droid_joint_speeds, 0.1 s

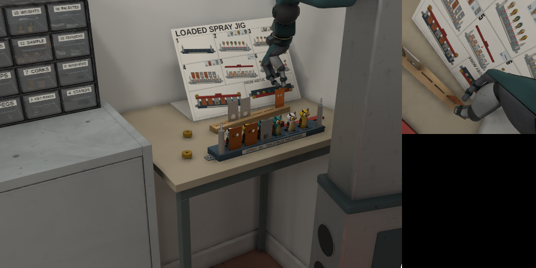R joints 4 78 87 -1 -27, 556 -34 90, -31 -25 -92, 87 31 -38, 6, tips 21 20 125, 20 47 120, 5 35 72. Torso joints 942. Base. Camera -722 516 551, 89 -20 -42, -23 -97 -2

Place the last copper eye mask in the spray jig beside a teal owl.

[0.00, 0.15, -0.13, -0.01, 0.04, 0.93, 0.000, 0.000, 0.000, 0.000, 0.000, 0.000, 0.000, 0.000, 0.000, 0.000, 0.000, 0.000, 0.00]
